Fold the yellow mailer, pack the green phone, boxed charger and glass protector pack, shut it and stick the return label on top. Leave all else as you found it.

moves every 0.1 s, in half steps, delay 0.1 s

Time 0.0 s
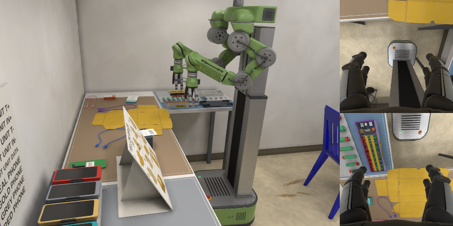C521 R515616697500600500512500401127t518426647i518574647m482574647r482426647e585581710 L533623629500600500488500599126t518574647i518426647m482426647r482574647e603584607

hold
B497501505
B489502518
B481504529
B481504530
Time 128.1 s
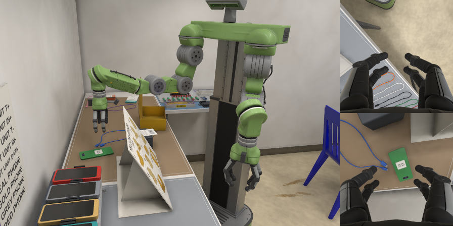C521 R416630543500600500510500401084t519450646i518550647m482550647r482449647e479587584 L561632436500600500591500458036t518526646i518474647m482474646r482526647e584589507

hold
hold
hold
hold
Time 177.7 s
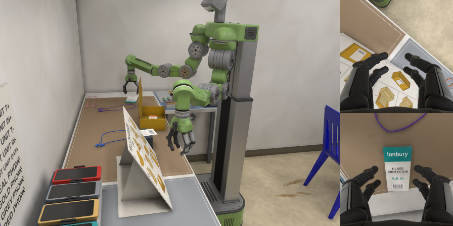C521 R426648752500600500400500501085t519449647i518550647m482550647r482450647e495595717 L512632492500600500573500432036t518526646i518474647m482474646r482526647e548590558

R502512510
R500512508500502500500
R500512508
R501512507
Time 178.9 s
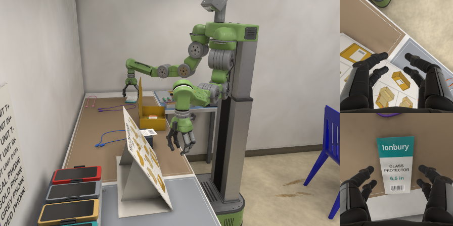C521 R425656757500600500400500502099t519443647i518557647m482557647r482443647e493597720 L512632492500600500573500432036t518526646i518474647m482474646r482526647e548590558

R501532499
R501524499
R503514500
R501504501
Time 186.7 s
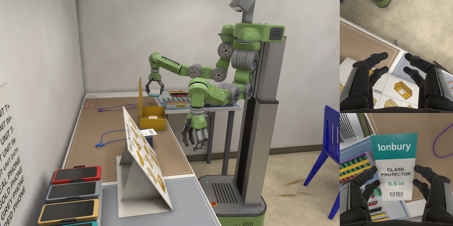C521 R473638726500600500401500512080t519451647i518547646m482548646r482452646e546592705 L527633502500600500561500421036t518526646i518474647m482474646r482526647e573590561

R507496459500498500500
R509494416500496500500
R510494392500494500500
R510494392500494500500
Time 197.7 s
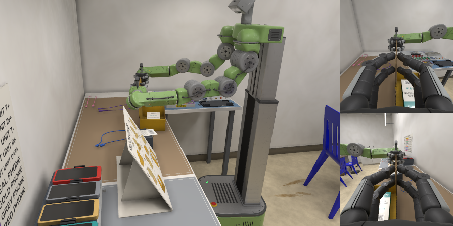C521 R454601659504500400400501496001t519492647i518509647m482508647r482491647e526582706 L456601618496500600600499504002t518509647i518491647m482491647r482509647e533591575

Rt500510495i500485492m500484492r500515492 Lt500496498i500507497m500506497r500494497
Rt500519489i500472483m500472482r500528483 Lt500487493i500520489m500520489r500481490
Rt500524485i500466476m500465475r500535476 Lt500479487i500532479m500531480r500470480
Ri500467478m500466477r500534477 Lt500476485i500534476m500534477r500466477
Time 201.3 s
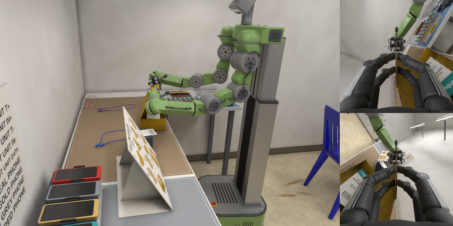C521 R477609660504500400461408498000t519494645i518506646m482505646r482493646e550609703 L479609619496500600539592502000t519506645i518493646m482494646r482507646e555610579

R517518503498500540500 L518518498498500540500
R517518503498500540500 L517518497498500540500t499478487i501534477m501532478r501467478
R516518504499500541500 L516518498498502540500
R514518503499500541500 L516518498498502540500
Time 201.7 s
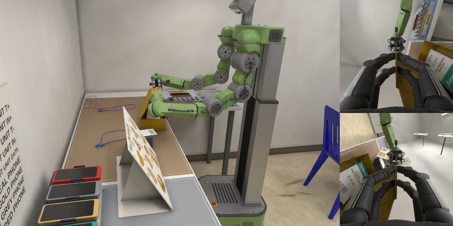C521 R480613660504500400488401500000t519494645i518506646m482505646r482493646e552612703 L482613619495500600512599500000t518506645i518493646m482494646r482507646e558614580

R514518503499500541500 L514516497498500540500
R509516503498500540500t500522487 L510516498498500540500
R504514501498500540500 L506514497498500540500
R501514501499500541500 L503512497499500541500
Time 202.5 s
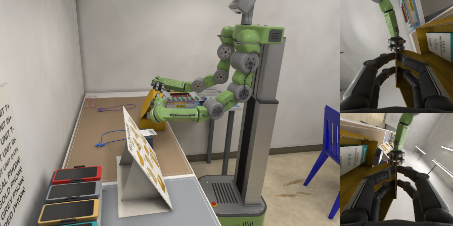C521 R482619660504500400542409502000t519494645i518506646m482505646r482493646e554617703 L484619619496500600458591498000t518506645i518493646m482494646r482507646e560618581

R501514501498500540500 L501514499498500540500
R501514501498502540500 L503514497498500540500
R503512503499502538500 L503512497498500537500
R503508503500500525500 L501506499497500525500
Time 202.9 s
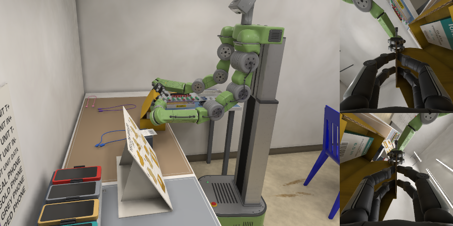C521 R482622660504500400563422503000t519494645i518506646m482505646r482493646e554618703 L484622619496500600437578497000t518506645i518493646m482494646r482507646e560620581

R501502501500500511500 L501502499
hold
hold
R499492501501500484500 L500492497501500484500
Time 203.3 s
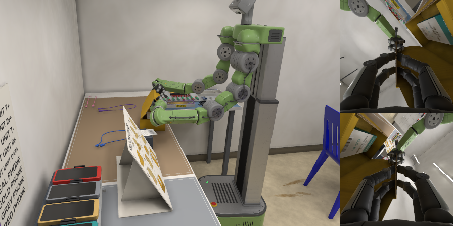C521 R482623660504500400571430503000t519494645i518506646m482505646r482493646e554619703 L484623619496500600429571497000t518506645i518493646m482494646r482507646e560620580

R494484503501500470500 L496484499501500470500
R492482503501500462500 L491480497501500462500
R490482502502500460500 L491482497502500460500
R490482502502500460500 L491482497502500460500
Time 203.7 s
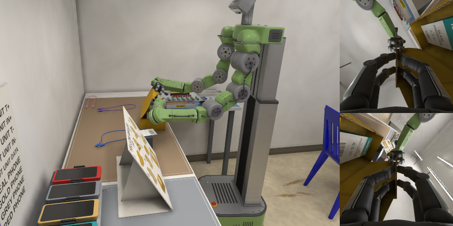C521 R481620660504500400556417503000t519494645i518506646m482506646r482493646e553617703 L483620619496500600444583497000t518506646i518493646m482494646r482506646e559619580

R490484502502502460500 L491484497501500459500
R490484502502502460500 L491484497501500459500
R490484502502500460500 L491484497502500460500
R490484502502500460500 L490484499502500460500
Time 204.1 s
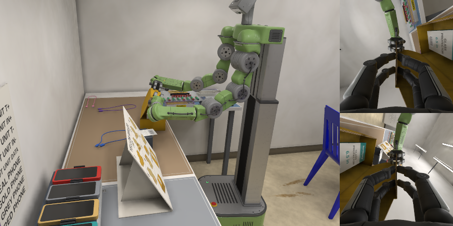C521 R479617660504500400535406501000t519494645i518506646m482506646r482494646e551615703 L481617619496500600466594498000t518506646i518494646m482494646r482506646e557617580

R490484502501500459500e489480503 L490484499502500458500
R490484502502500458500 L491484497502500458500e487486496
R492484503504500459500 L491484497501500459500e487492496
R492484503502500460500 L491484497501500459500
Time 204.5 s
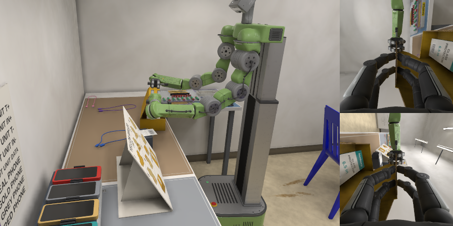C521 R477613660505500400504400500000t519494645i518506646m482506646r482494646e549612703 L479613619496500600496600500000t518506646i518494646m482493646r482506645e555613579

R490484502502502460500 L491484497501500459500r500469479
R490484502502502460500 L491484497502500460500
R492484503502500460500t500517491i500474484m500473484r500526484 L491484497502500460500t500483491i500527484m500526485r500475486
R490486502501500465500t500506498i500490496m500490496r500510496 L489484497501500465500t500494497i500510496m500510496r500491496
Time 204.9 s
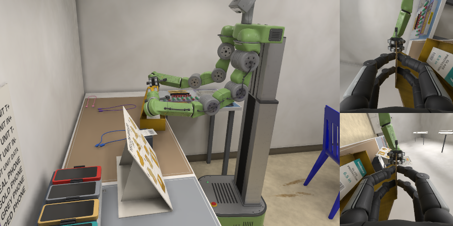C521 R475610660504500400478403499000t519494645i518506646m482506646r482494646e548609704 L477610619496500600523597501000t518506646i518494646m482493646r482506645e553612579

R487488502503500472500t500499500i500501500m500501500r500499500 L489486497501500470500t500501500i500499500m500499500r500501500
R493492501501500482500i500501500r500499500 L493492499i500499500m500499500
Rt500499499i500501499m500501499r500498499 Lt500501500i500498500m500499500r500501500
Rt500498499i500501499m500501499r500498499 Lt500502499i500498499m500499499r500502499
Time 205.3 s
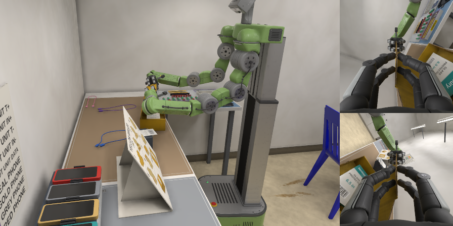C521 R473608660504500400461408498002t519492646i518509647m482509647r482492646e545607704 L474608618496500600538592501001t518508646i518491647m482491647r482508646e551610578

Rt500494500i500506500m500506499r500494500 Lt500505500i500494500m500495500r500506500
Rt500491501i500510501m500510500r500491501 Lt500509500i500491500m500490500r500509500
Rt500493501i500508501m500508501 Lt501507501m500492501
Lm500495500
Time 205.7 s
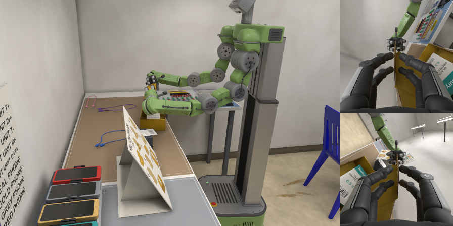C521 R473608660504500400461408498016t519484646i518515647m482516646r482485646e545607704 L475608618496500600538592501015t518515646i518485646m482485646r482514646e551610578

Rm500501500 Lm500499500
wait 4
R504498499
hold
hold
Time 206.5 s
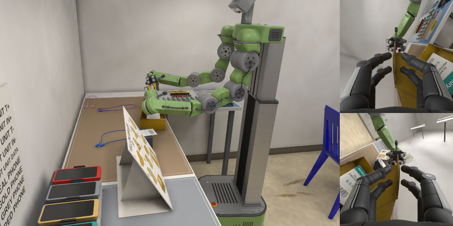C521 R473608660504500400461408498020t519482646i518518647m482518646r482482647e545607704 L474608618496500600538592501020t519518647i518482647m482482647r482518646e551610578

hold
R500498531500512497500t500495500i500505500m500505500r500495500 L503496469501490496500t500505500i500495500m500495500r500505501
R498496562501522496500t500497500i500503500m500503500r500497500 L504496439500478494500t500503500i500498500m500497500r500503501
R496494569506528497500t500493500i500507500m500507500r500492500 L502494429493472496500t500508500i500493500m500492500r500508500
R492492557514530500500t500489500i500511500m500511500r500489500 L498492442486470497500t500511500i500489500m500489500r500512500
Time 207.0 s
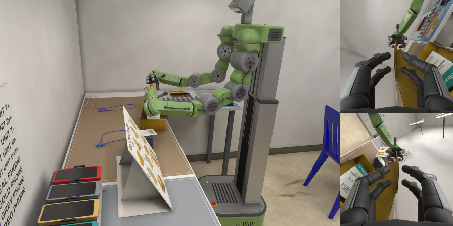C521 R472608666497500400460409501026t519479646i518521647m482521646r482480647e549608706 L474608612489500599540591504025t519521647i518479647m482479647r482520647e554611577

R488494541521528501500t500485500i500515500m500516500r500484500 L491492458479472499500t500515500i500484500m500484500r500516500
R483494531527528501500t500487500i500514500m500514500r500486500 L487494468475472497500t500513500i500486500m500487500r500514500
R482494524527528501500 L486494475473474499500
R483492523527528501500e523494494 L486494475472472500500m500496500e511502503
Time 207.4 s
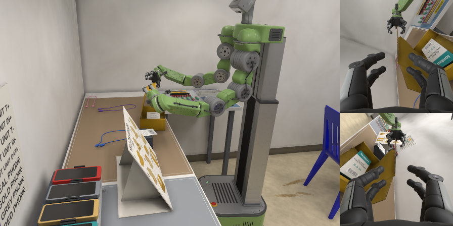C521 R469607675477514404460409497055t519464647i518535647m482535647r482465647e555610708 L472607603469514594541591500054t519536647i518465647m482465647r482535647e560612575

R485492524528526503500e513494496 L486492475472472500500e518498507
R485492524528526503500e518496493 L487490473472472500500e511498506
R485494524527528504500 L488494475473474499500e513498510
R483494523527528504500 L487494476472472500500
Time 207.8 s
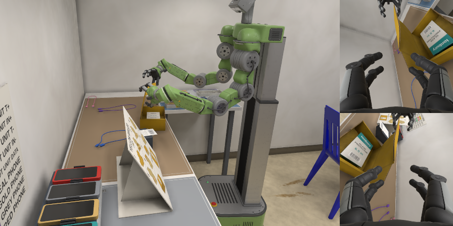C521 R465606681459531414459410486062t519461647i518539647m482539647r482461647e559609706 L468606597452531582542590490062t519539647i518461647m482461647r482539647e564612577

R483492523528528503500 L486494478472472500500
R483492523528528503500 L486492475472472500500
R483494523528528503500 L486494475473474499500
R482494521528528503500 L484494476472474500500
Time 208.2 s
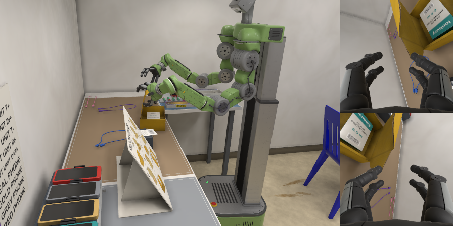C521 R460606686443546431457413477062t519461647i518539647m482539647r482461647e562609704 L464606591438546564545587481062t519539647i518461647m482461647r482539647e566612579

R473500519525526503500 L474502478473474499500
R459510513523524503500 L462510482475474500500
R436530502516516501500 L436528494483484500500
R424542489 L424542504
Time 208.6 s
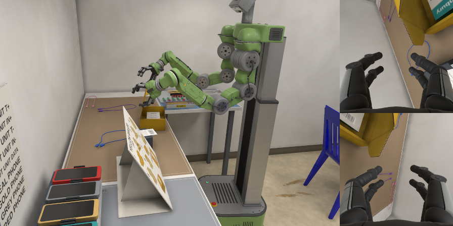C521 R454606690432555452454417470062t519461647i518539647m482539647r482461647e561609702 L458607586429556542550583473062t519539647i518461647m482461647r482539647e565611581

R443534489503502500500 L443534506
L477514503500498500500
hold
hold
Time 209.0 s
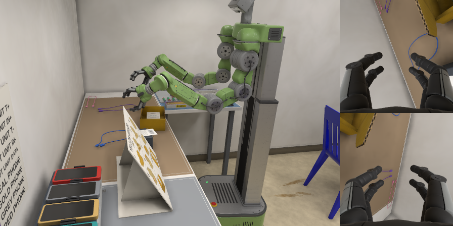C521 R442613689431557456452418468062t519461647i518539647m482539647r482461647e555608701 L446613586428558538551581472062t519539647i518461647m482461647r482539647e559611582

hold
hold
R496502499 L497504500
R496502499 L497504500
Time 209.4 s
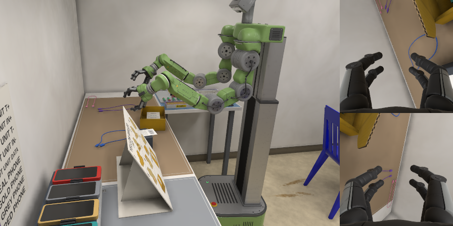C521 R443612689430557456453418468062t519461647i518539647m482539647r482461647e555608701 L447612586428558538550582472062t519539647i518461647m482461647r482539647e559611582

L500500500
hold
hold
hold
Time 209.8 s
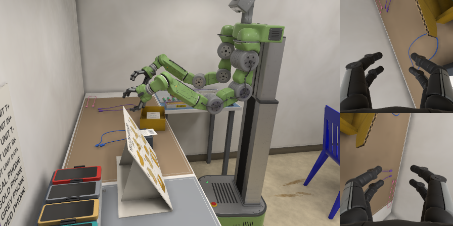C521 R442613689431557456453418468062t519461647i518539647m482539647r482461647e555608701 L447613586428558538551582472062t519539647i518461647m482461647r482539647e559611582

R514512483 L513512513500500503500
R528524466 L526522525
R541524459 L536522535
R545514463 L541512538
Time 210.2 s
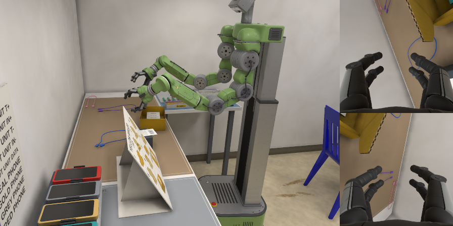C521 R444615687431557456452418468062t519461647i518539647m482539647r482461647e558610699 L448615588427557538550582472062t519539647i518461647m482461647r482539647e562613583

R551512468 L548512536
R555516475 L553516532
R552516470 L550516535
R548516460497500500500 L543516545503500500500t500498500
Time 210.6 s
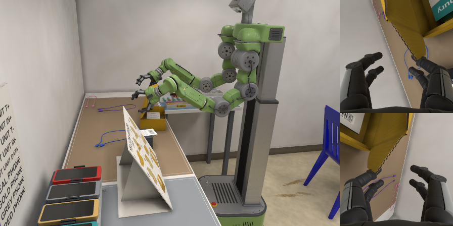C521 R455618680430557457453418468064t518460646i518539647m482539647r482461647e568615696 L458618595427557537550582472064t518541647i518461647m482461647r482539647e571617587

R538516453493498501500 L532516551506502503500t500498500
R529516450490494504500t500503500i500497500m500497500r500503500 L525516552509506506500t500497500i500503500m500503500r500497500
R525516463489482509500i500496499m500496500r500504500 L522518541511518508500t500495500i500505500m500504500r500495500
R529518478486472511500t500510499i500486498m500486498r500514498 L526520528513528513500t501494500i500509499m500509499r500491499
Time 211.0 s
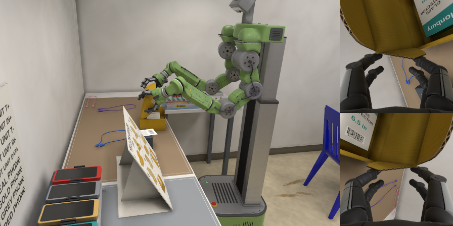C521 R463621671431555453455416469062t518461646i518539647m482539647r482461647e577618693 L466621604427555540548584473061t518538646i518462647m482462647r482539647e580620590

R532520493489466514500t500519496i500473493m500473493r500527493 L530520512510534515500t501484497i500523495m500523495r500478495
R535524498493464513500t500528492i500463487m500464487r500536487 L534522505506536514500t501475493i500534489m500534489r500467489
R538526501497462511500t500521493m500474490r500526490 L537526502502538513500t500476492i500532488m500531488r500470488
R538528501502462510500t501523492i500471488m500478491r500522491 L535530504499538510500t500475492i500528488m500526489r500474489
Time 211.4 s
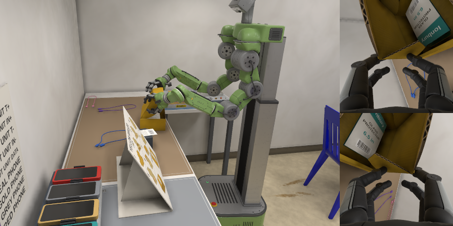C521 R468625668437546438467411467036t518473645i518524644m482519643r482481643e580621694 L471625608432547557535589470038t518530645i518476644m482477644r482523644e584623589

R533530501506462508500t501518494i500480492m500485495r500515495 L533530504494536506500t500480494i500521491m500516494r500484494
R528532500510464504500i500483494m500485495 L531532505489536503500t500488497i500512496m500511497r500489497
R523530497518468501500t500516495i500483493m500484493r500517493 L524530507482534499500t500497500i500504500m500506499r500494499
R517528494525470500500t500513496i500487495m500487495r500513495 L517530508475530497500i500502500m500505498
